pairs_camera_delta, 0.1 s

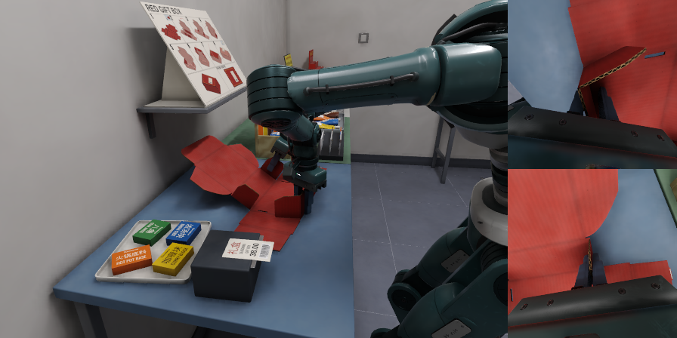R 59 -8 1069, -40 75 52, 36 -40 85, 4. L 135 105 882, 3 92 39, -67 -27 69, 22. Base. Camera 453, -4 -92 -38

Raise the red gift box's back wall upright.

R: position x=+23 y=+21 z=-12 rotation rx=+0.8 ry=-3.6 rz=+4.8 grip=+1 | L: position x=-1 y=+11 z=+2 rotation rx=-0.6 ry=+0.0 rz=-0.3 grip=-4 | base forward=+0 left=+0 turn_left=+0.0
